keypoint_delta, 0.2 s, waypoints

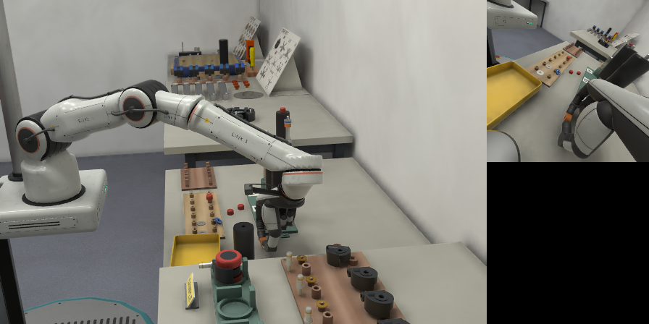R 36 694 1238, -14 99 -3, -19 0 98, 5, tips 25 47 154, 25 84 156, 9 61 93, -13 58 83, -30 58 75. Base. Camera 701, -1 35 94, 100 3 0

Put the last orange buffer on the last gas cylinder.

R552477505539501508545502499t501505498i501494498m500503496r499502497l500502497 B500500500
